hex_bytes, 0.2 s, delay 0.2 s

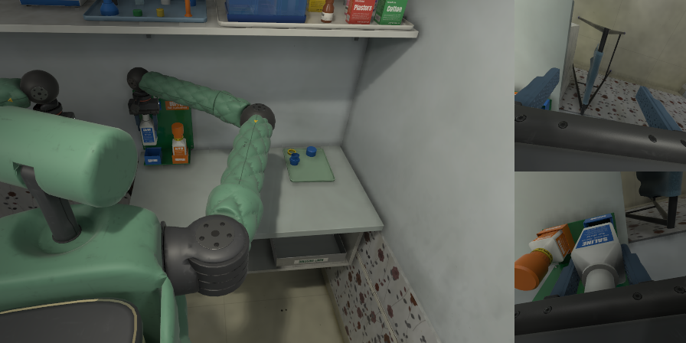R -407 766 1199, 1 100 -1, -99 1 -14, 54. L -554 636 842, 0 100 0, -98 0 -19, 110. Camera 957, 4 63 78, 100 -6 0

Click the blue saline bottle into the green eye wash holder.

80480180E8008007FF99F8067FE7FC8008007FF000
